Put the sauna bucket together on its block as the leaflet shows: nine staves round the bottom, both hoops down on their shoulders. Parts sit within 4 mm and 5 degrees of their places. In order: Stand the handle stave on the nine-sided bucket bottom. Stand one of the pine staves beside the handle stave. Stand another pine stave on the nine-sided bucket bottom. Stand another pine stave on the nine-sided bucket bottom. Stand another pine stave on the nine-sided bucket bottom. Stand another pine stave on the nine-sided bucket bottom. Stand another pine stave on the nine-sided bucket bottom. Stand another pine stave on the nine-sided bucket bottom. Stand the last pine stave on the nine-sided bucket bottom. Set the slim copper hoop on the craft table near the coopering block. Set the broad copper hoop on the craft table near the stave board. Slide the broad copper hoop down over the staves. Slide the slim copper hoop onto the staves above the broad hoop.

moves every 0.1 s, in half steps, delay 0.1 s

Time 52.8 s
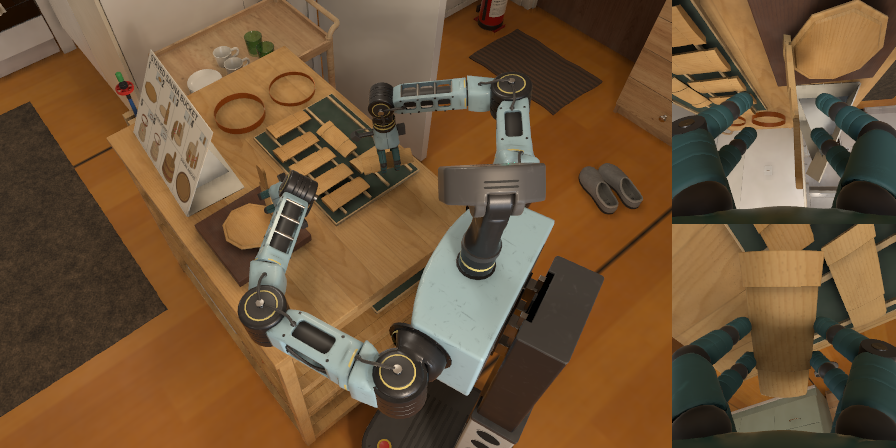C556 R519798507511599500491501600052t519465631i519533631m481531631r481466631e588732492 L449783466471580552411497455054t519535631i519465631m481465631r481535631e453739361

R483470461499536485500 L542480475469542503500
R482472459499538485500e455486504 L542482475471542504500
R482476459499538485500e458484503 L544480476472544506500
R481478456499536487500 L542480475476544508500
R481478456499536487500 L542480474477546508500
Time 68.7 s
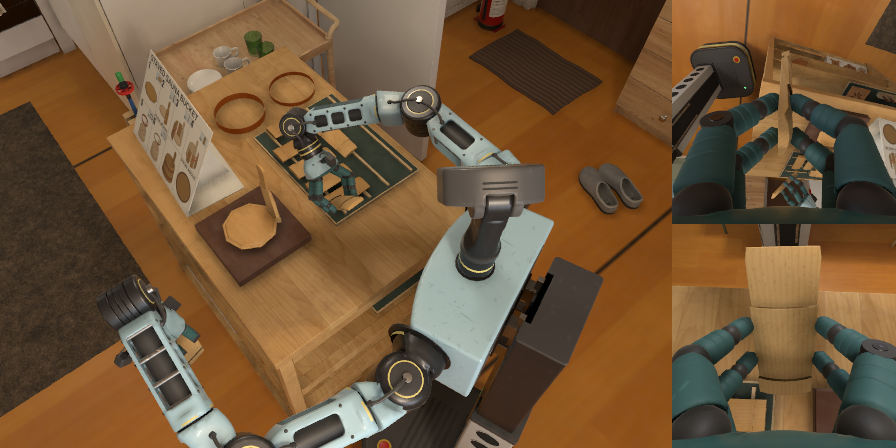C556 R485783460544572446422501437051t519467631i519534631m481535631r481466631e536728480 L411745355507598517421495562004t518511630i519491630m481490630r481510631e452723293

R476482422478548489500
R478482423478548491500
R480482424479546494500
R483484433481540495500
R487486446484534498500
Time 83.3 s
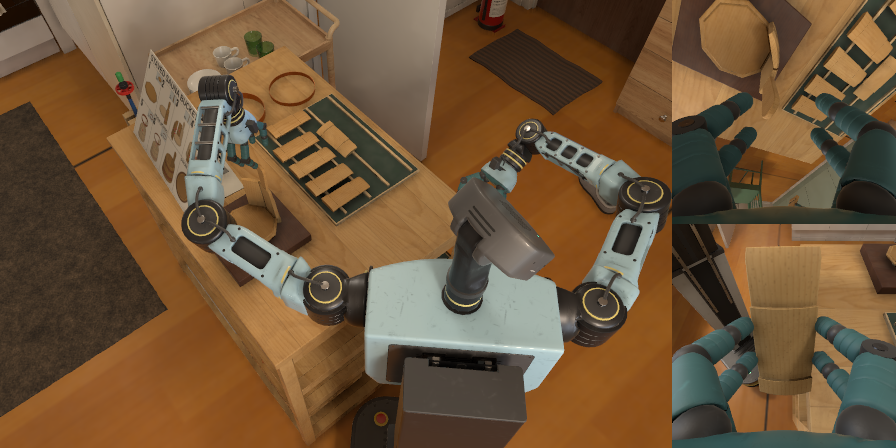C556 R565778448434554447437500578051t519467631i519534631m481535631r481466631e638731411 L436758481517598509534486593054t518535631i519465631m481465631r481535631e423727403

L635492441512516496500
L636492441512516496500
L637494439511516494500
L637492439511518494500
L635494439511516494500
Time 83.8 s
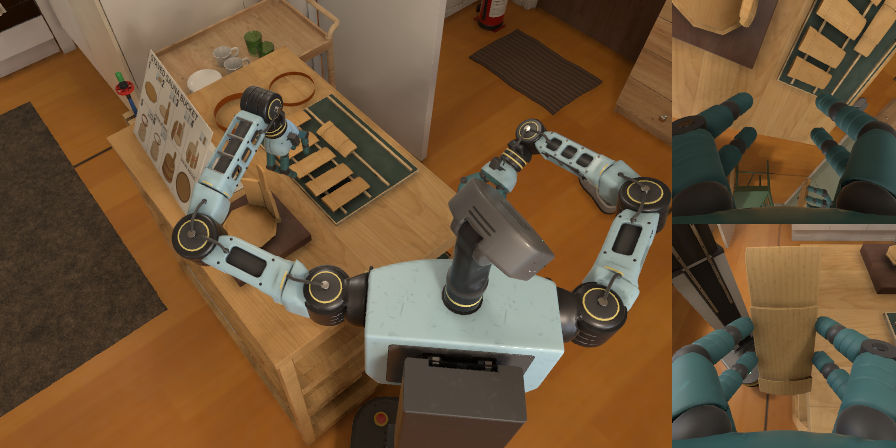C556 R565778448434554447437500578051t519467631i519534631m481535631r481466631e638731411 L461756471518597517544477587054t518535631i519465631m481465631r481535631e420728397

L635494439511516494500
L635494439511516494500e513488522
L636494441511518494500
L635492441513518494500
L635492441512518492500
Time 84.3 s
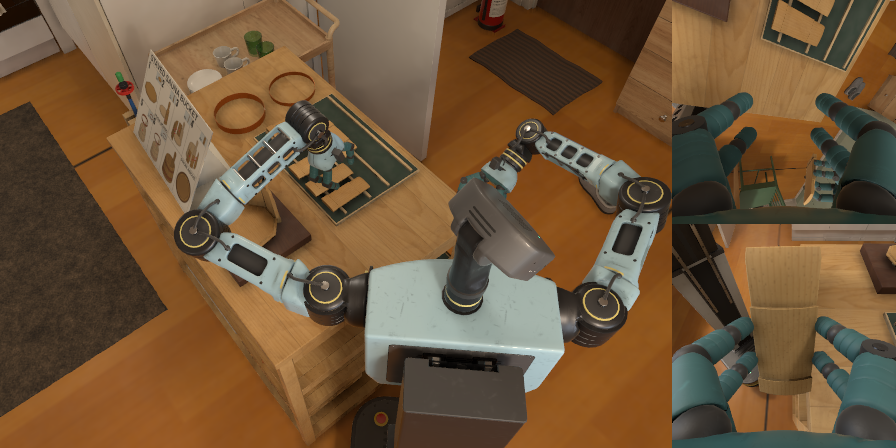C556 R565778448434554447437500578051t519467631i519534631m481535631r481466631e638731411 L488754461523595523552468579054t518535631i519465631m481465631r481535631e421727400

L635494439512516492500
L635494441512516492500
L635494441512516492500
L635492441512516492500e568476569
L635494439512518492500e577470568
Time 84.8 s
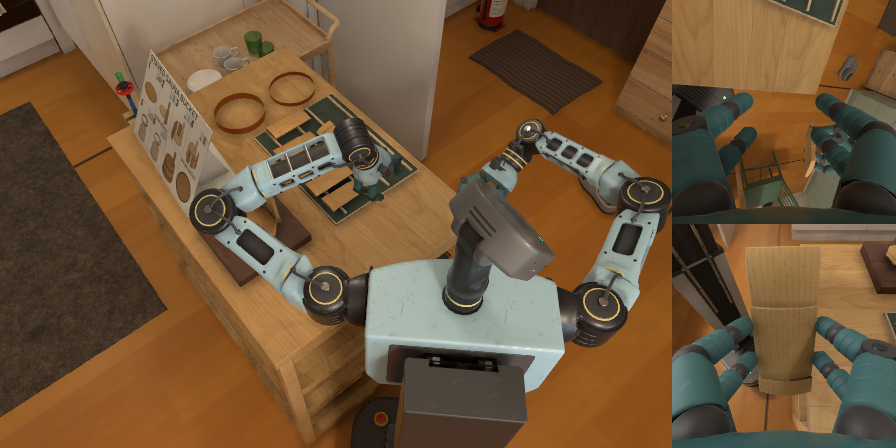C556 R566778448434554447437500578051t519467631i519534631m481535631r481466631e638731411 L514753450529591529559460570054t518535631i519465631m481465631r481535631e429724411

L635496439512518492500
L634500442512518492500
L628512453512518492500
L616526466512516492500
L589536481510514491500
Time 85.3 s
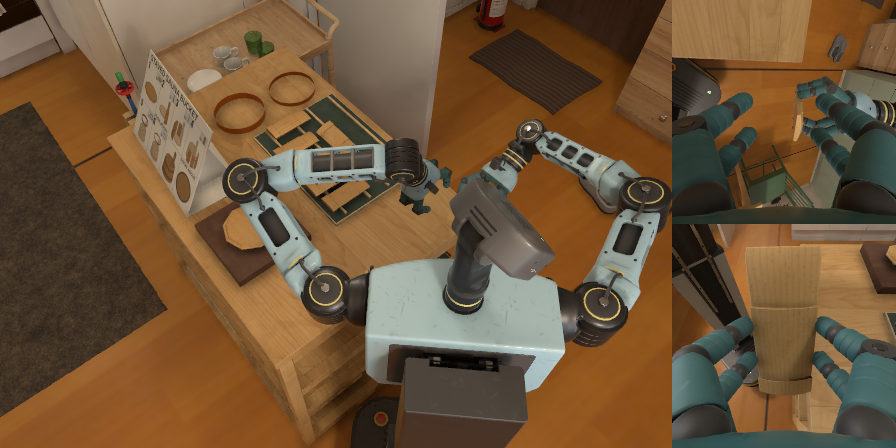C556 R566778448434554447437500578051t519467631i519534631m481535631r481466631e638731411 L540752441536588533564452559054t518535631i519465631m481465631r481535631e446718424

L559538493507510492500
L530528499
L511516498501504496500
hold
hold
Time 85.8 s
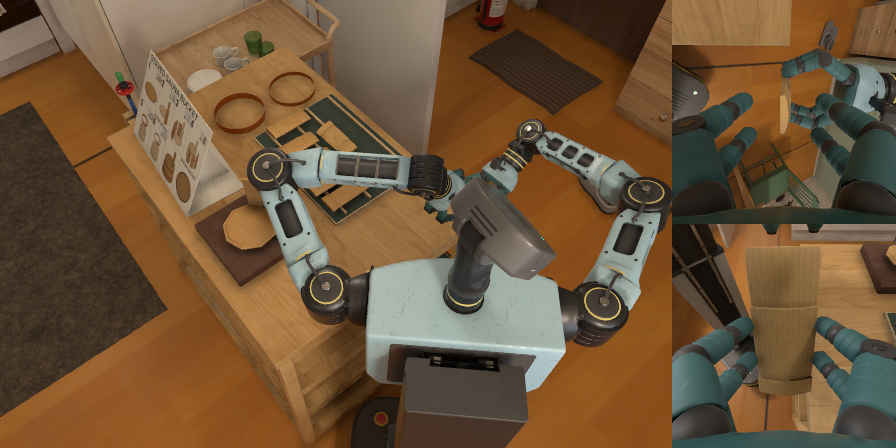C556 R566778448434554447437500578051t519467631i519534631m481535631r481466631e638731411 L552758439541585534566447553054t518535631i519465631m481465631r481535631e454720429

L501500498
L501500498
hold
hold
L497500497
hold
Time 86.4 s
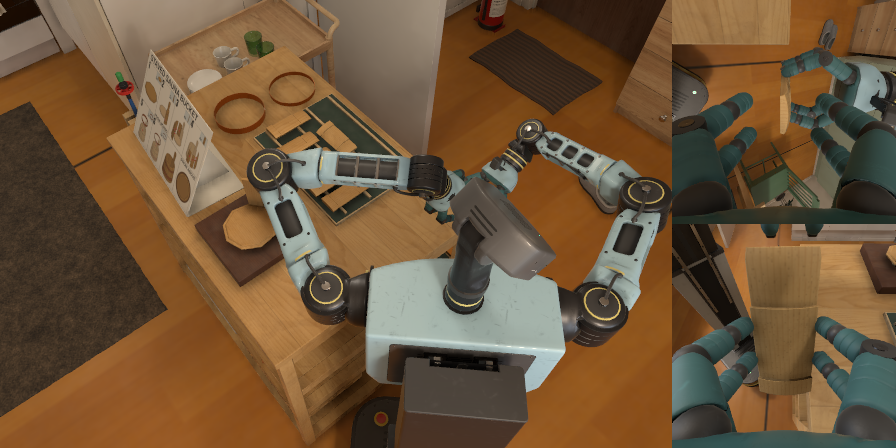C556 R566778448434554447437500578051t519467631i519534631m481535631r481466631e638731411 L553758439542584534566446553054t518535631i519465631m481465631r481535631e454720429

L496502499
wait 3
L499498497
hold
L506504496t500495500i500505500m500505500r500495500
L519516496502500501500
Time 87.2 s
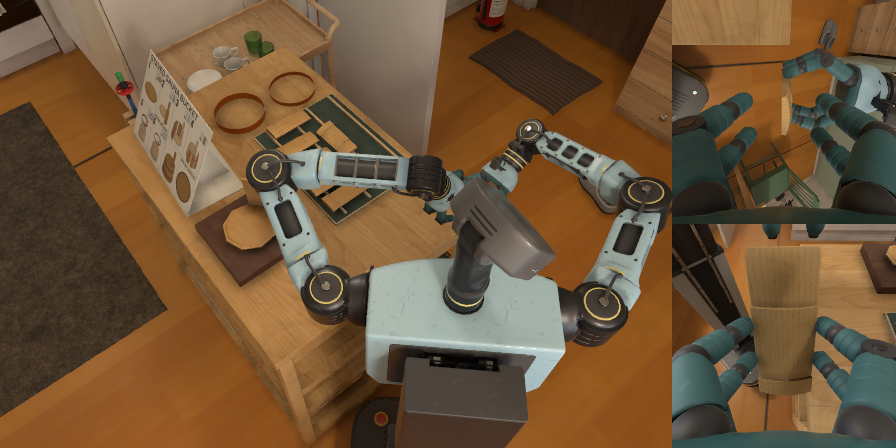C556 R566778448434554447437500578051t519467631i519534631m481535631r481466631e638731411 L552759439542584534566446553054t518535631i519465631m481465631r481535631e454721429

L526530499t500495500i500505500m500505500r500495500
L528538505t500495500i500505500m500505500r500495500
L522536509502500501500t500495500i500505500m500505500r500495500
L514526508t500495500i500505500m500506500r500495500
L507516505t500495500i500505500m500506500r500495500
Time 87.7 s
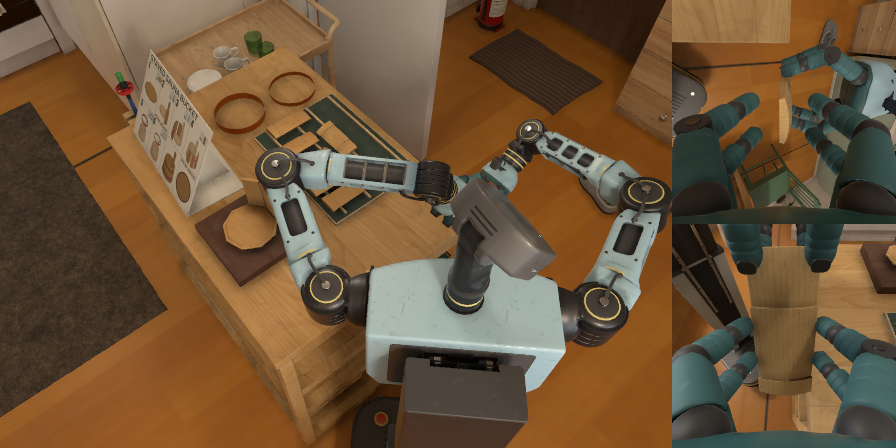C556 R566778448434554447437500578051t519467631i519534631m481535631r481466631e638731411 L557764440541584535566446552040t518528631i519472631m481472631r481528631e458722431

L502508501t500495500i500505500m500506500r500495500
Lt500495500i500505500m500506500r500494500
Lt500495500i500505500m500506500r500494500
Lt500495500i500505500m500506500r500494500
Lt500495500i500505500m500506500r500494500
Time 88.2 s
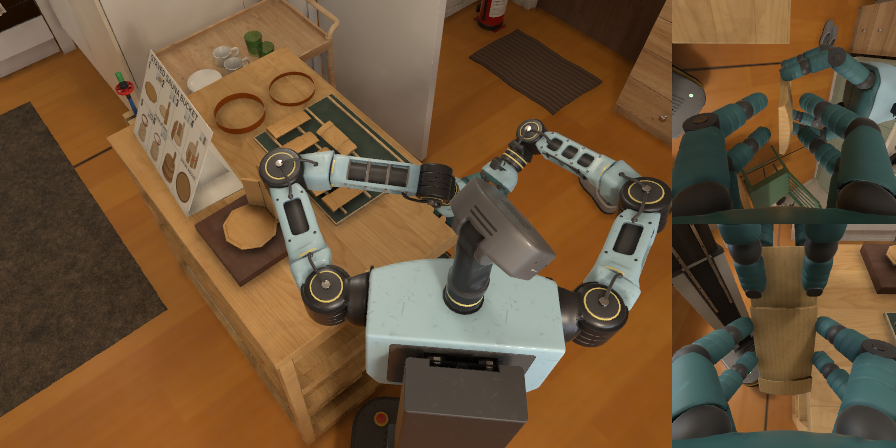C556 R566778448434554447437500578051t519467631i519534631m481535631r481466631e638731411 L558766441541584535566446552025t518520631i519479631m481480631r481521631e459723432

Lt500495500i500505500m500506500r500494500
L499498497t500495500i500505500m500506500r500494500
Lt500495500i500505500m500506500r500494500
Lt500495500i500505500m500506500r500494500
Lt500495500i500505500m500501500r500499500
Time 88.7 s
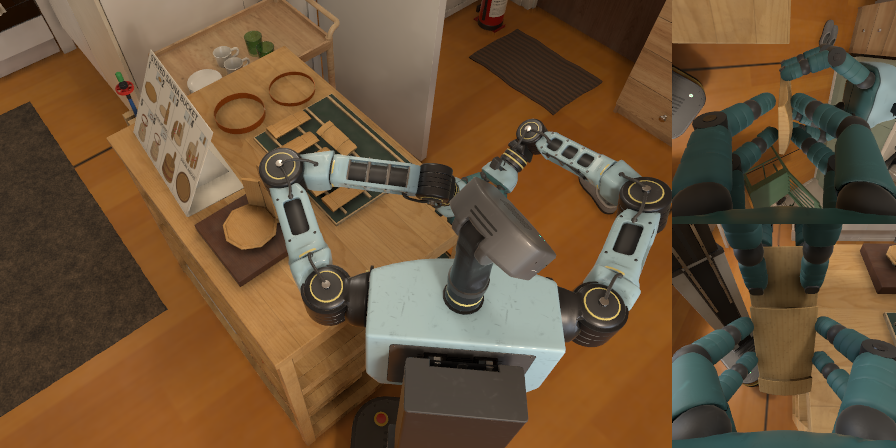C556 R566778448434554447437500578051t519467631i519534631m481535631r481466631e638731411 L558766441541584535566446552011t518513631i519486631m481488632r481513631e459723432

Lt500501500i500505500m500501499
Lt500497498i500505498m500508497r500493497
Lt500490496i500513494m500517493r500483493
Lt500484493i500520489m500524488r500475488
Lt500483492i500522488m500525486r500474486
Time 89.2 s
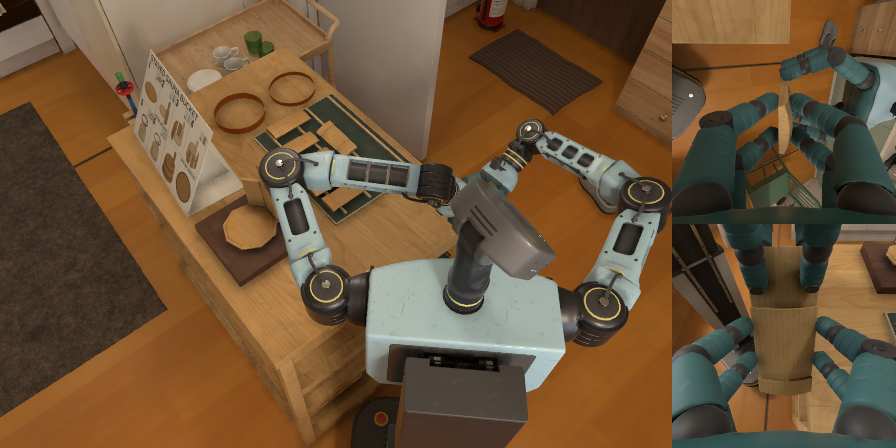C556 R566778448434554447437500578052t519467631i519534631m481535631r481466631e638731411 L558766441541584535566446552006t518511631i519489631m481490632r481511631e459723432

Lt500485492
R499498497t500502500i500496500m500497500r500503500 L499498497
R499496497t500501500i500501500m500499500r500499500 L499496497i500522488m500525486
R499492497t500498500i500502500m500502500r500498500 L499492497
R499490497t500496500i500504500m500504500r500496500 L499490497
R506484502t500492500i500507500m500508500r500492500 L499488497e501490498
R517478511r500493500 L499490497e499488497
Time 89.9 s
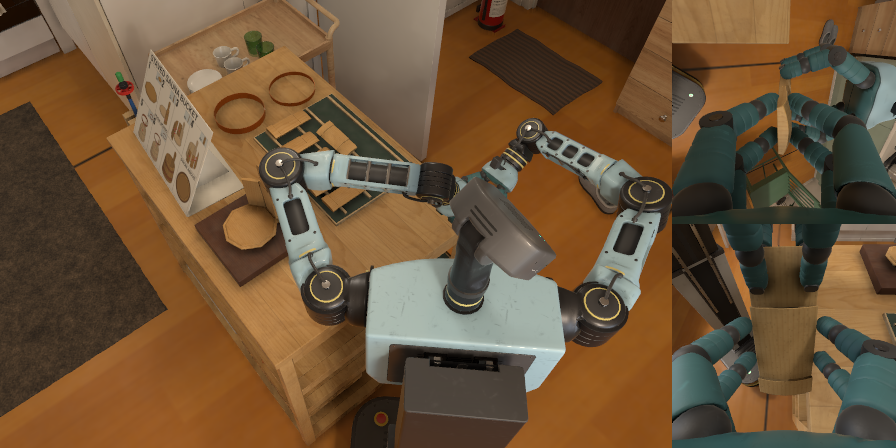C556 R566777448434554447437500578056t519465631i519536631m481537631r481464631e638731411 L558765441541584535566446552004t519510630i519490631m481490631r481510631e459723432

R535474520501500498500m500503500 L492488499e493490495
R555474525503496497500r500498500 L479484498500496500500
R577486523507490492500 L456482509499492502500
R599504517515484484500 L425488522496482505500
R615522508519478479500 L400496536493476506500
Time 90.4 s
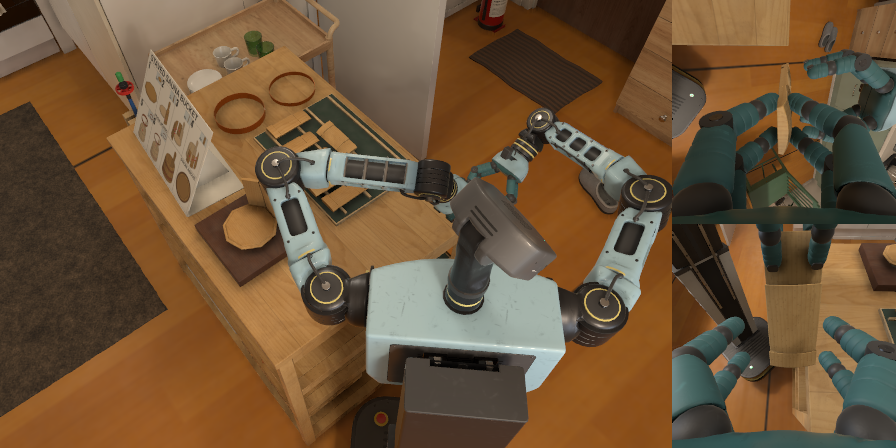C556 R574773452436555447436499577068t519458631i519542631m481542631r481458631e638729411 L555763441540584535566446553004t519510630i519490631m481490631r481510631e457721430

R624532501522474476500 L381500546490470509500
R629538499525472475500 L370502553490468509500
R630540497525472475500 L367502556490466509500
R632540497526472476500 L365502555490466509500
R632540497526472476500 L365502555490466509500e431508441
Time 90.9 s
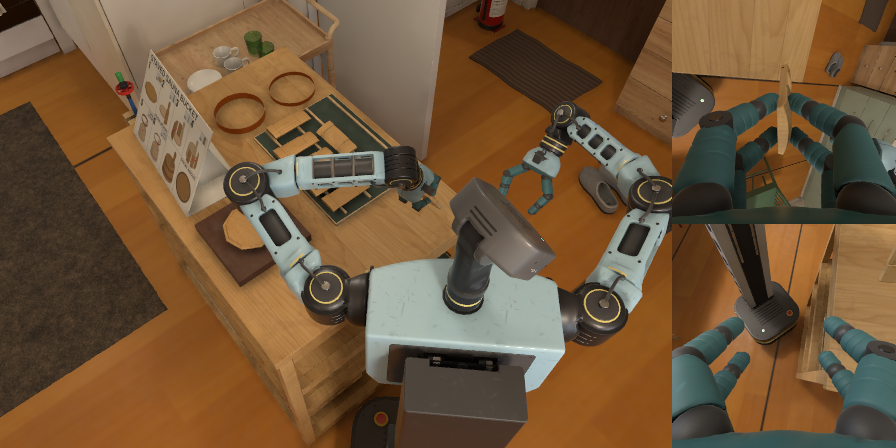C556 R598779453453571447425498566068t519458631i519542631m481542631r481458631e641728408 L533763450530588537557452567004t519509630i519490631m481490631r481510631e441723422

R634540498528472477500 L365502555488466508500
R632540497529472479500 L364502557488466508500
R634540496529472479500 L364504557488464508500
R634540496531472480500 L364504557488464508500
R634540496531472482500 L364504557489464506500
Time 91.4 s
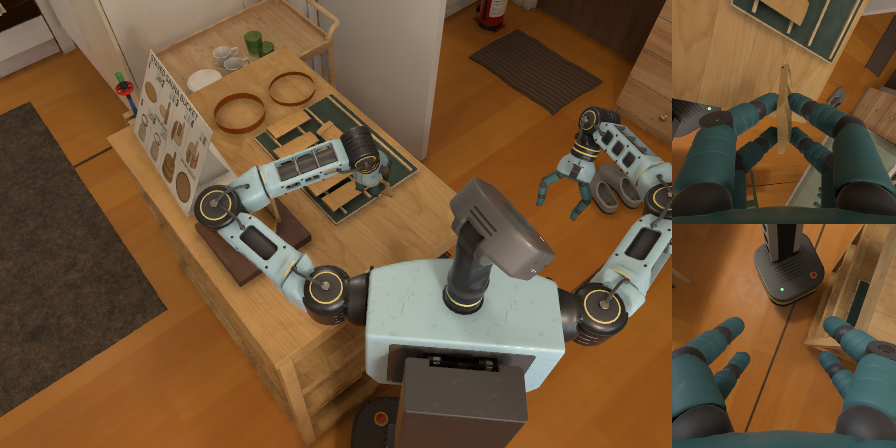C556 R624788454472585456414498551068t519458631i519542631m481542631r481458631e647727403 L506763461517592535541461582004t519509630i519490631m481490631r481510631e428726410

R633540496532472483500 L364502557487466506500
R633542496532472484500 L364502557487466506500
R633542496534470485500 L364502557487466506500
R634542498533470487500e527506459 L364504559488464504500
R634542496535472488500 L366504564488464504500
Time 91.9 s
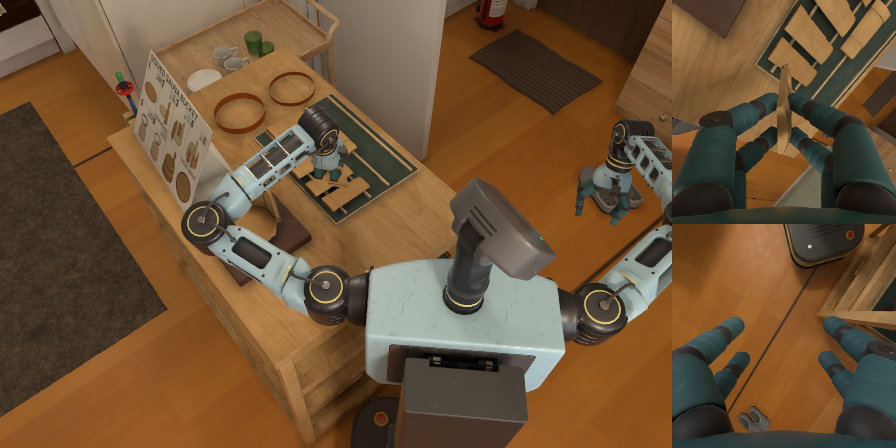C556 R651796455488595471406498534068t519458631i519542631m481542631r481458631e654728395 L479764473507595530522470593004t519509630i519490631m481490631r481510631e423728403

R632540497534472490500 L373504573488464504500e512492518
R624538496533474491500 L381506585488464504500
R607534496529478492500 L389506594489464502500
R585526496522484493500 L393508600487464501500
R557518496515488495500 L390510595487464499500t500486494i500523487
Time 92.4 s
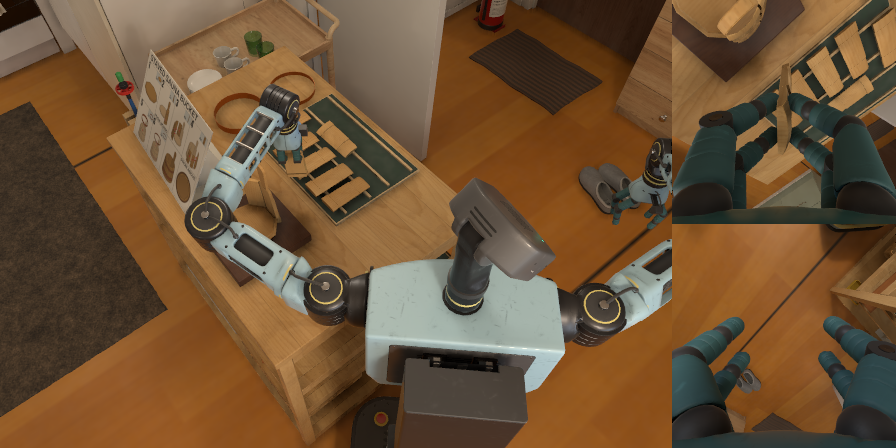C556 R675804455496600491401498516068t519458631i519542631m481542631r481458631e659731388 L455765487500598521499479598004t519509630i519490631m481490631r481510631e425727406

R531510497 L382510583489464500500
R512504496505496498500 L374512554489464500500
R503500497 L368512515489462500500
L370516475489462500500
R500500496 L377520446489462500500
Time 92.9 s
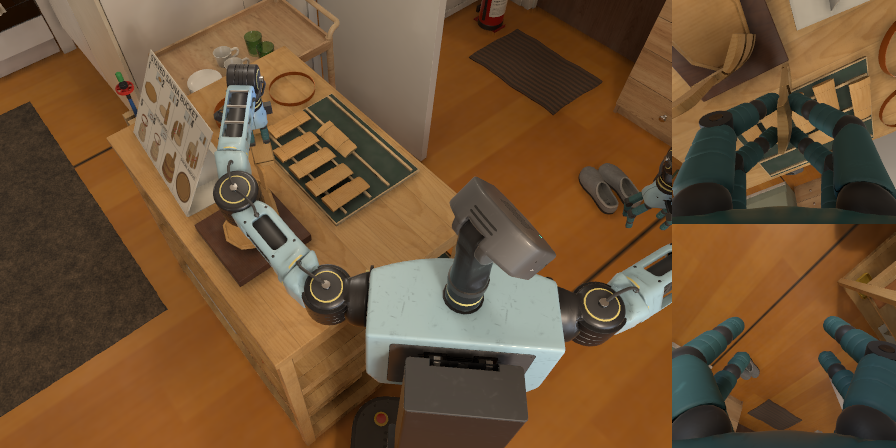C556 R683807456498600498401499510068t519458631i519542631m481542631r481458631e660732386 L431767502498599511475489596004t519510630i519490631m481490631r481510631e438725420

L397538432490468498500
L426566435492476499500
L459586446494486498500
L483598461
L498588471
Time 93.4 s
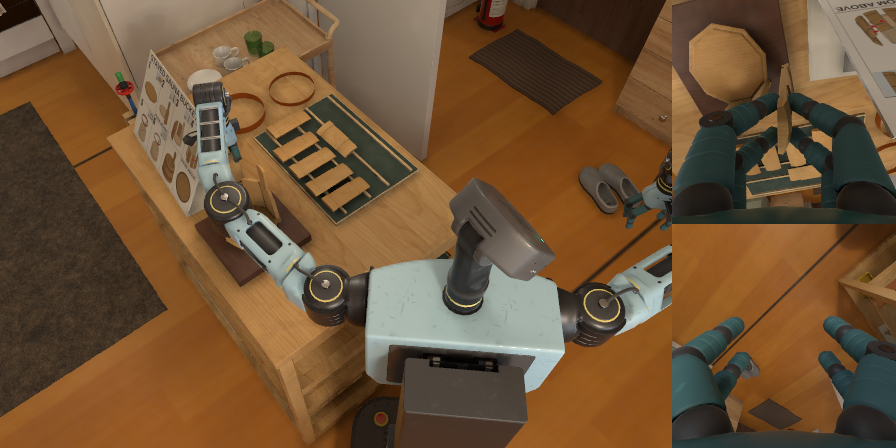C556 R683807455499600498401499510068t519458631i519542631m481542631r481458631e660733386 L413777491498600504456495590004t519510630i519490631m481490631r481510631e431729414

L504570478500498500500
L504546484
hold
hold
L501502496
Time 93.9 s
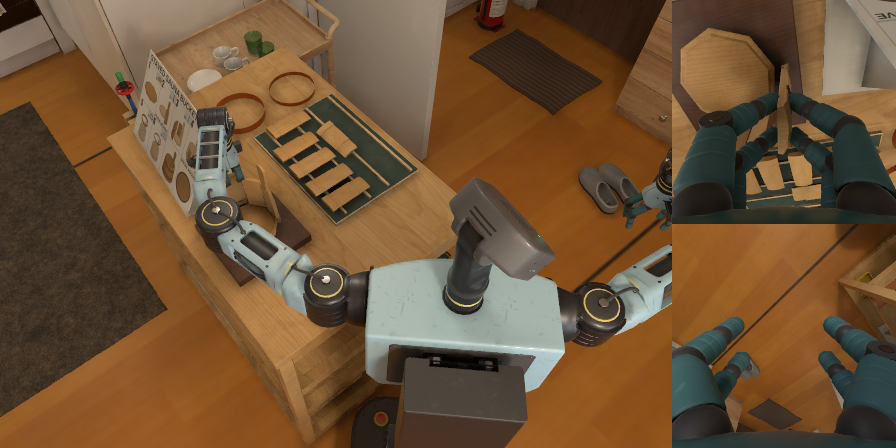C556 R683807455499600498401499510068t519458631i519542631m481542631r481458631e660733386 L413790487498600504455496589004t519510631i519490631m481490631r481510631e427734409

hold
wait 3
R499498497
L501496498
hold
R499498497
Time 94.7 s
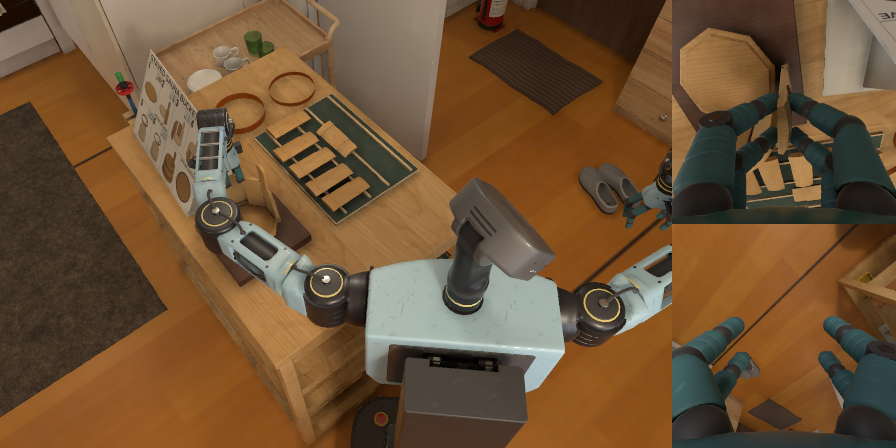C556 R683807455499600498401499510068t519458631i519542631m481542631r481458631e660732386 L413790487498600504455496589004t519510631i519490631m481490631r481510631e427734409

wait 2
L502506494
L502512490
L502518488
L502518488499502497500
hold
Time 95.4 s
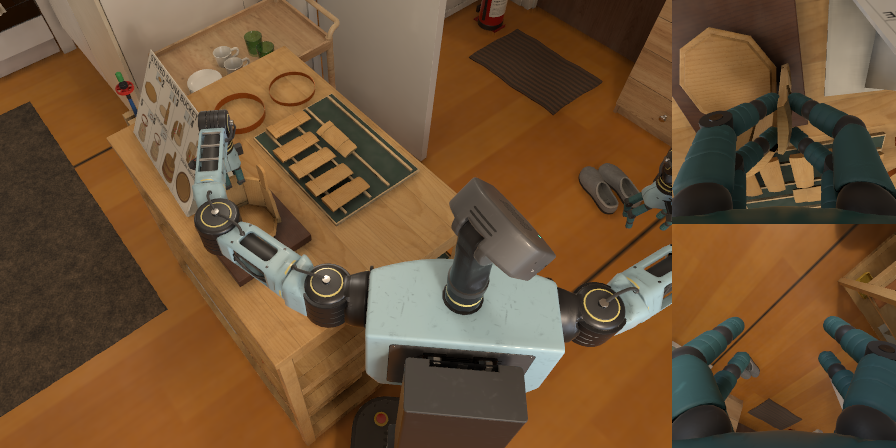C556 R683807455499600498401499510068t519458631i519542631m481542631r481458631e660732386 L413792486498600504455496589004t519510631i519490631m481490631r481510631e426734408

L500506494
L500504496500500500500
hold
hold
hold
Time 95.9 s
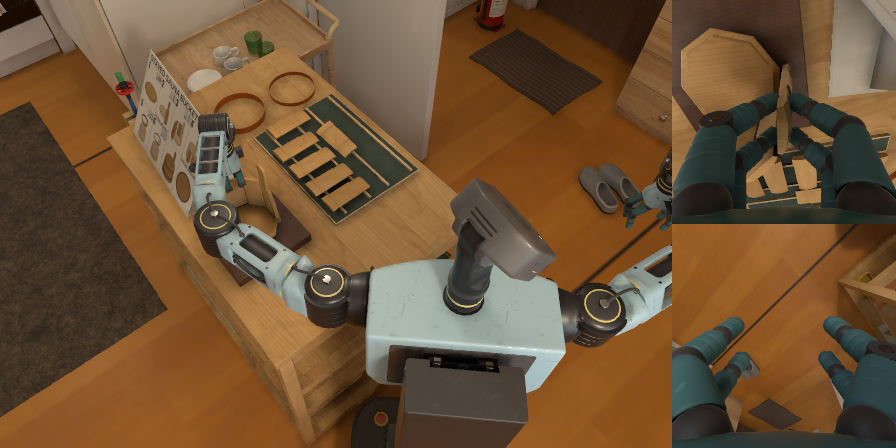C556 R683807455499600498401499510068t519458631i519542631m481542631r481458631e660732386 L413793486499600504455496589004t519510630i519490631m481490631r481510631e426735408

L499500497498500499500t499486494i501523487m501525487r501475486
L499496497496500499500
L501496496
L502496494
L505496491
R500498496 L505498491
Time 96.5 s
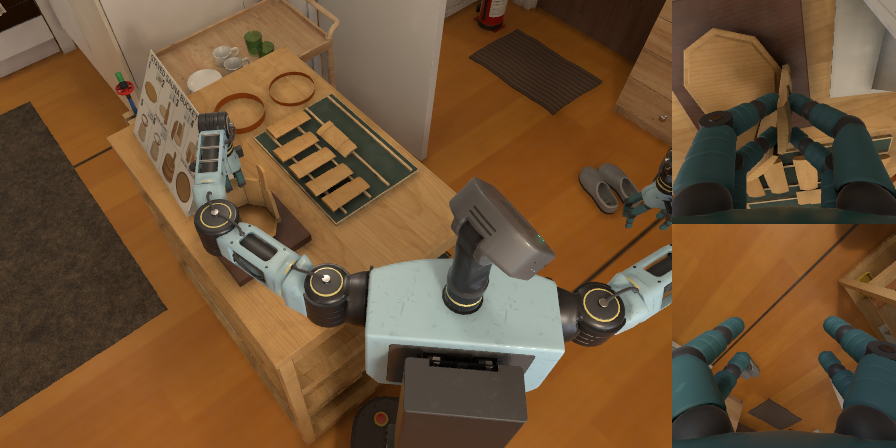C556 R683807455499600498401499510068t519458631i519542631m481542631r481458631e660732386 L413793485499600502455498590004t518510631i519490631m481490632r481510631e426735408

L507498492
hold
L504500495
L503500497
hold
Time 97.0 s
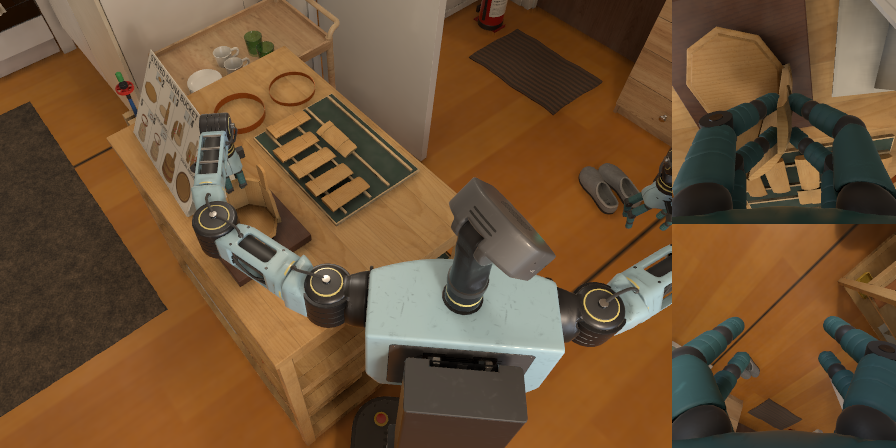C556 R683807455499600498401499510068t519458631i519542631m481542631r481458631e660732385 L414793485499600502455498589004t518510631i519490631m481490632r481510631e426735407

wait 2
L501500498t500489496i501517491m501519491r501481491
Lt500496498i500506497m500507497r500493497
Lt500501500i500499500m500499500r500501500
Lt500503500i500497500m500497500r500503500
Lt500505500i500496500m500495500r500505500
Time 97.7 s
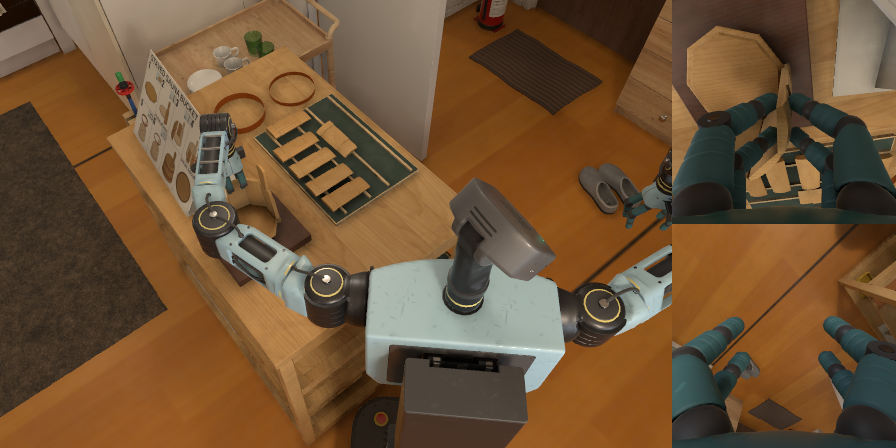C556 R683807455499600498401499510068t519458631i519542631m481542631r481458631e660732386 L415793485499600502455498589007t518511631i519488631m481488632r481512632e426735407

Lt500518500i500483500m500482499r500518499
Lt500523500i500477500m500477499r500524499
Lt500518500i500481500m500481499r500519499
hold
Li500496500m500496500r500503500
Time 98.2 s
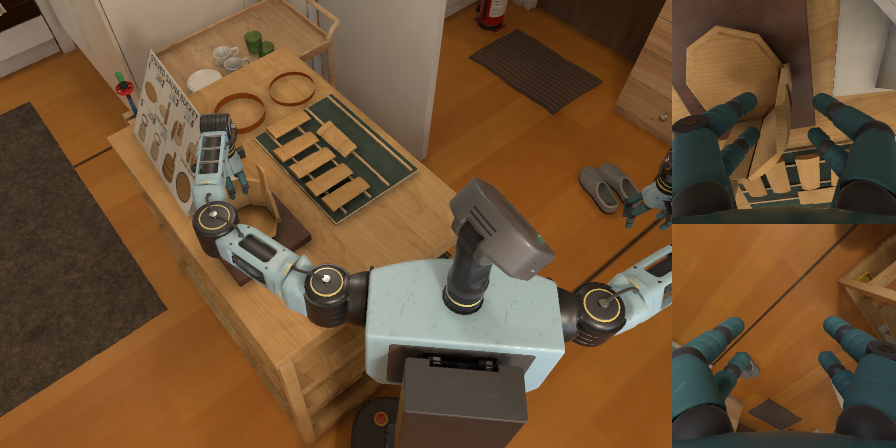C556 R683807455499600498401499510068t519458631i519542631m481542631r481458631e660732385 L415793485499600502455498589050t518534631i519467631m481467631r481533631e426735407

Lm500499500
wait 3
L499496497
L500480496
L500460496
L501434496
L501412496500502500500
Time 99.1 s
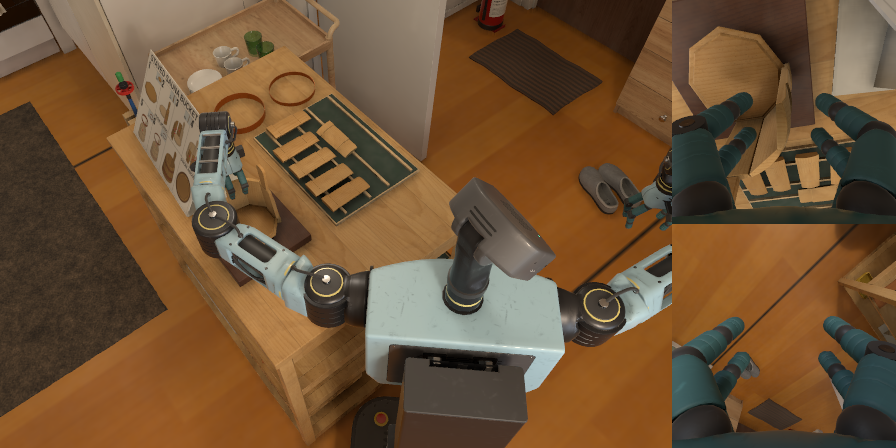C556 R683807455499600498401499510068t519458631i519542631m481542631r481458631e660732385 L415791484499600502455498589054t518535631i519465631m481465631r481535631e425734407

L501392496504510501500
L504380495506518502500
L522378487509528504500e493462484
L547384478513534505500
L581412463514538503500
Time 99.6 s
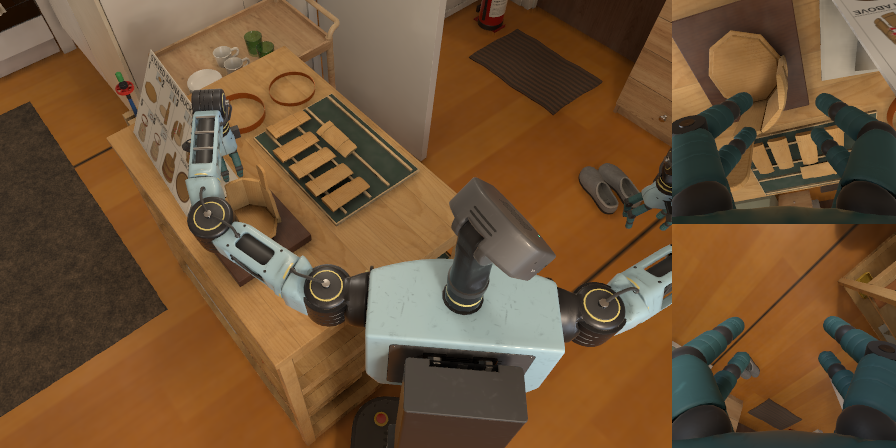C556 R683807455499600498401499510068t519458631i519542631m481542631r481458631e660732385 L415770484499600505463495593054t518535631i519465631m481465631r481535631e425729406

L608440454514538503500
L625466448514536503500
L635480445513536501500
L638488444513534501500
L640492443511534498500
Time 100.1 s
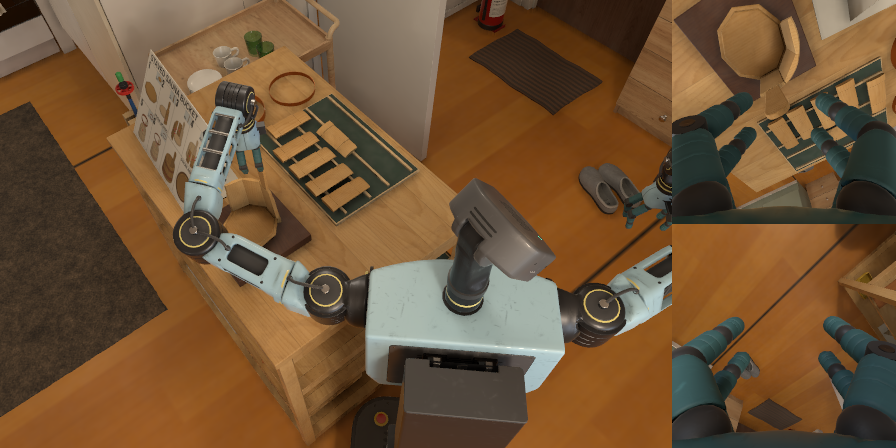C556 R683807455499600498401499510068t519458631i519542631m481542631r481458631e660733385 L435758477497599516487484598054t518535631i519465631m481465631r481535631e420727397

L638494444511534498500
L638494442511536498500
L638492444512536496500
L638492444510534495500
L638492444511534494500e514486525
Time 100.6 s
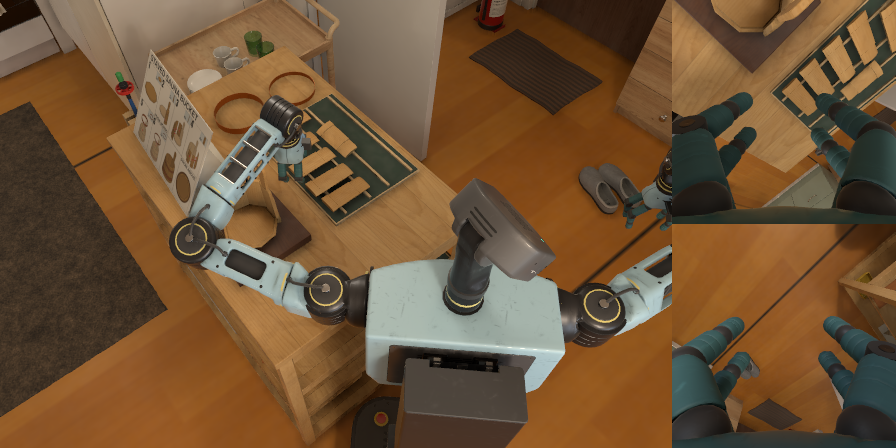C556 R683807455499600498401499510068t519458631i519542631m481542631r481458631e660733386 L463756467501597525510475596054t518535631i519465631m481465631r481535631e419728395

L640494443511534494500e516482530
L638494442511534494500
L638494442511536494500
L638492444511536494500
L638492444512536492500
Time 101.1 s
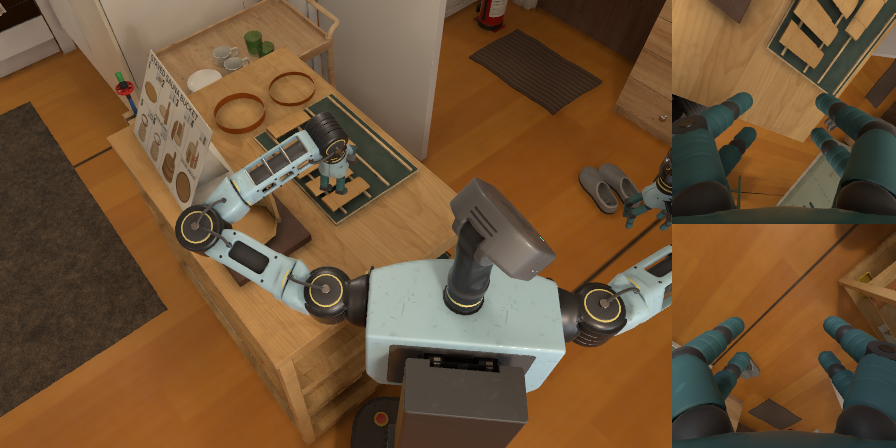C556 R683807455499600498401499510068t519458631i519542631m481542631r481458631e660732386 L490754457510594532530466589054t518535631i519465631m481465631r481535631e422724401

L638492444510534491500
L638492444510534491500e561470564
L638492444510534491500
L638494444511536489500
L638494444511536489500
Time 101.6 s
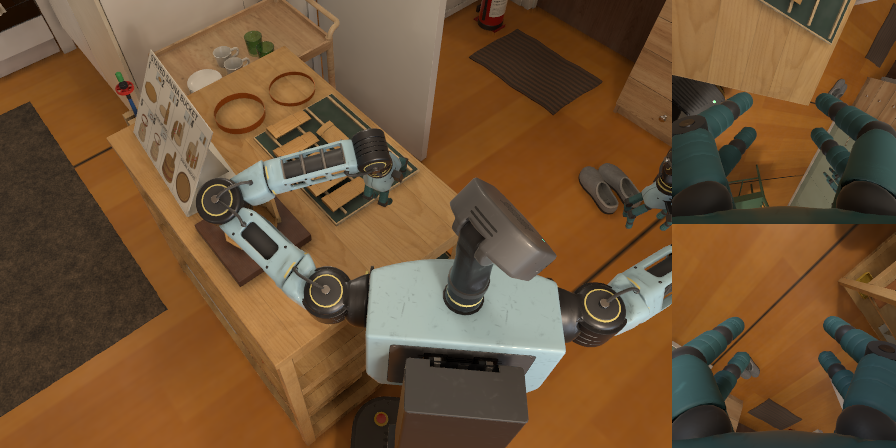C556 R683807455499600498401499510068t519458631i519542631m481542631r481458631e660732386 L518752448521591536548458577054t518535631i519465631m481465631r481535631e433719414

L636498448509536488500
L631510456509536488500
L619524469510536487500
L590534483507530488500
L560538495506522490500e531518520
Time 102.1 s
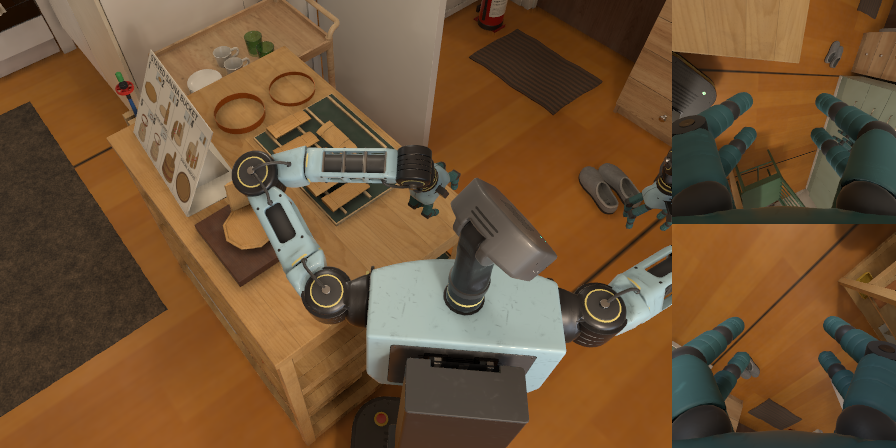C556 R683807455499600498401499510068t519458631i519542631m481542631r481458631e660732386 L544753439535587536562450560054t518535631i519465631m481465631r481535631e450716426

L530528499
hold
hold
hold
hold
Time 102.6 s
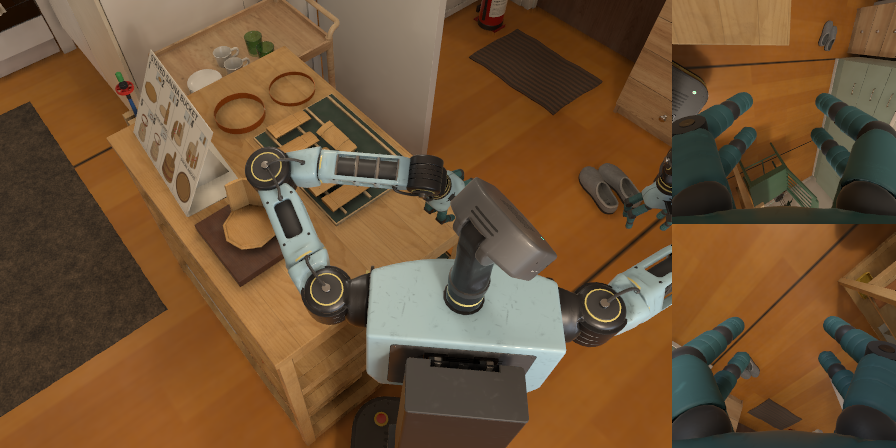C556 R683807455499600498401499510068t519458631i519542631m481542631r481458631e660732385 L552758439541584534566446553054t518535631i519465631m481465631r481535631e454718428

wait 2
L496500499
L494500498
hold
L494500498
hold
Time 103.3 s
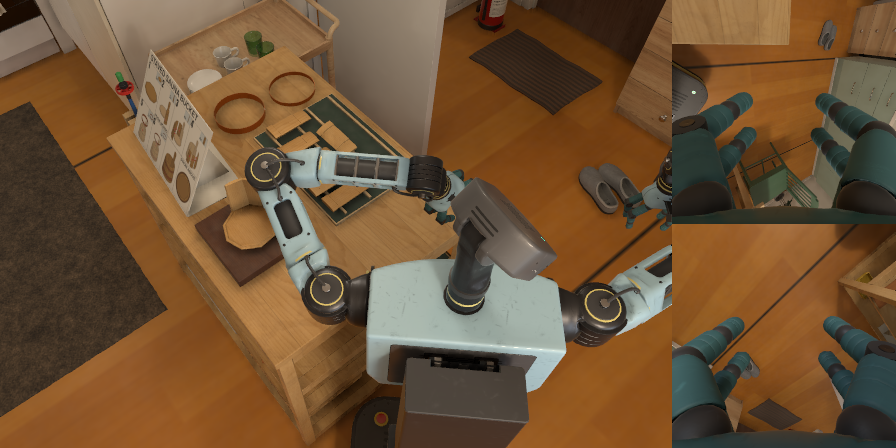C556 R683807455498600498401499510068t519458631i519542631m481542631r481458631e660732385 L552758439542584534565446553054t518535631i519465631m481465631r481535631e453718428

hold
L496500499
B500499501
B501496504
B501492508
B502488512
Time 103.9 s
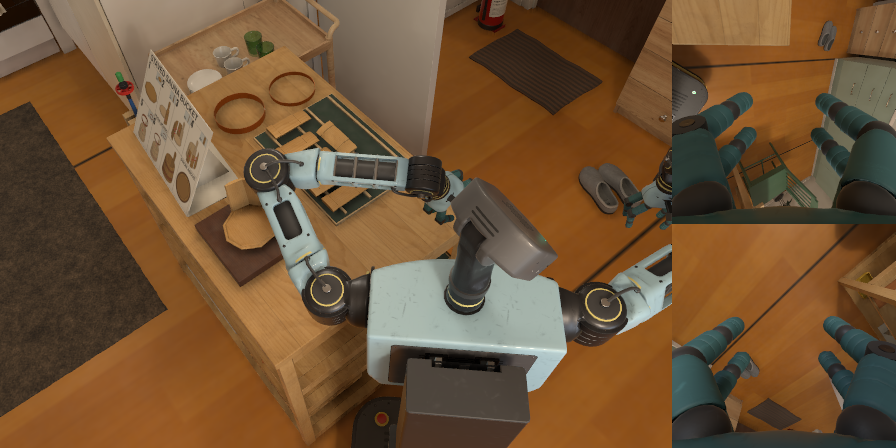C556 R683807456499600498400499509068t519458631i519542631m481542631r481458631e661732386 L552758439542584535565446553054t518535631i519465631m481465631r481535631e453718428

B502485516
B503482520
B504478524
B505475528
B505472532
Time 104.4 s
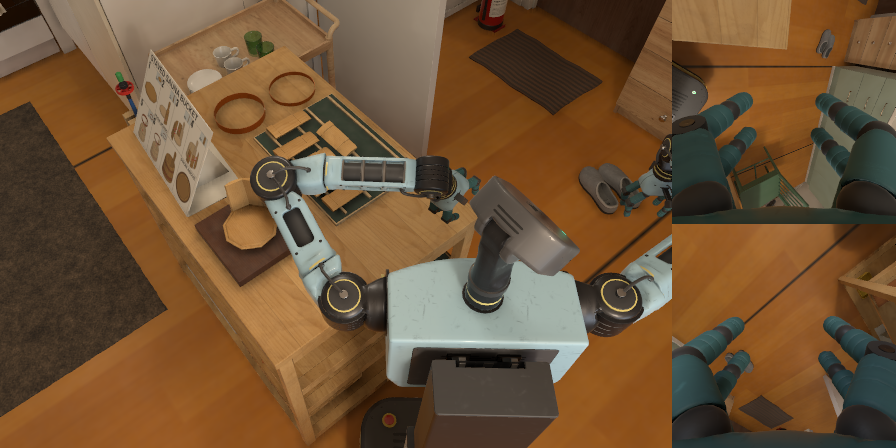C556 R684807467499600498400499502068t519458631i519542631m481542631r481458631e666732394 L555758441539584538561446558054t518535631i519465631m481465631r481535631e457718423

B506468535
B507465538
B507462541
B508459545
B508457548
